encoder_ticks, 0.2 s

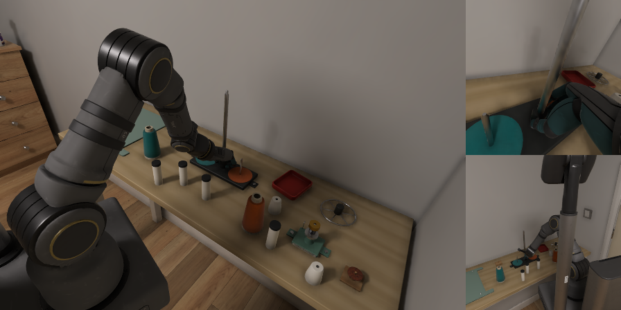R joints -12 35 19 116 67 -34 -3, 522 189 33, 32 38 -87, 78 -63 0, 15, tips 13 26 104, 18 54 105, 1 53 104. Torso joints 520. Camera 82 -357 569, 54 61 -58, 78 -63 6
1917,2448,2265,3370,2811,1659,2010,15,13,26,104,18,54,105,1,53,104,520

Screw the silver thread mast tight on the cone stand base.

1894,2458,2271,3347,2907,1605,1998,0,20,70,73,16,22,87,4,37,96,520
